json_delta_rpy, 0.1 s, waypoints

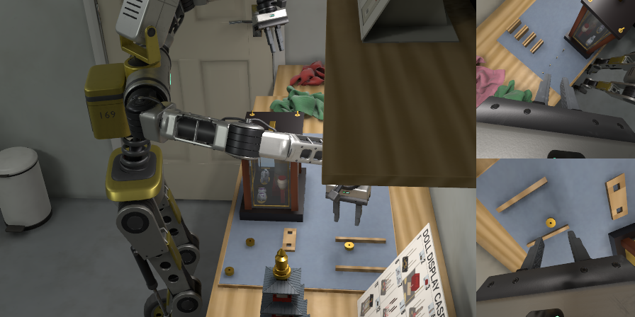R 561 -340 113, 0 2 -100, -89 45 1, 46. L 464 301 356, 15 -47 -87, -95 -30 0, 20. Base. Camera 217 -1663 1186, 4 84 -54, 99 -8 -6

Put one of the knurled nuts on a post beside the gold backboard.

{"right": {"position": {"x": 4.7, "y": -11.2, "z": -52.0}, "rotation": {"roll": -1.0, "pitch": 0.2, "yaw": -1.0}}, "left": {"position": {"x": 0.0, "y": -0.1, "z": -0.1}, "rotation": {"roll": 0.0, "pitch": 0.1, "yaw": -0.2}}}
